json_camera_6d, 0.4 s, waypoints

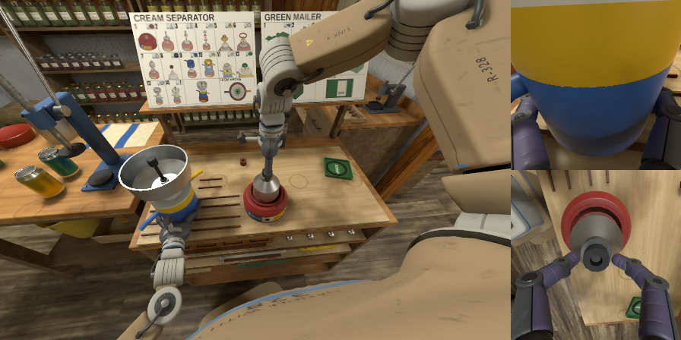R 39 2 544, 0 68 73, 8 -73 68, 40, tips 0 -29 146, 0 28 147. L -282 135 628, -25 -57 78, 97 -19 17, 126, tips 0 73 146, 0 -72 146. Base. Head -24 47. Camera 604, 0 -68 -73
{"right": {"position": [0.039, 0.002, 0.544], "rotation": [-0.997, -0.060, 0.055, 0.081, -0.730, 0.678], "gripper": 0.040, "thumb": [0.000, -0.029, 0.146], "index": [0.000, 0.028, 0.147]}, "left": {"position": [-0.282, 0.135, 0.628], "rotation": [-0.048, -0.798, -0.601, 0.966, -0.189, 0.174], "gripper": 0.126, "thumb": [0.000, 0.073, 0.146], "index": [0.000, -0.072, 0.146]}, "base": [0.000, 0.000, 0.000], "head": [-0.419, 0.819]}

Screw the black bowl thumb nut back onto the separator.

{"right": {"position": [0.039, 0.002, 0.544], "rotation": [-0.995, -0.075, 0.068, 0.101, -0.734, 0.672], "gripper": 0.029, "thumb": [0.000, -0.024, 0.146], "index": [0.000, 0.022, 0.147]}, "left": {"position": [-0.282, 0.134, 0.628], "rotation": [-0.047, -0.798, -0.601, 0.966, -0.189, 0.174], "gripper": 0.114, "thumb": [0.000, 0.026, 0.150], "index": [0.000, -0.004, 0.144]}, "base": [0.000, 0.000, 0.000], "head": [-0.418, 0.819]}
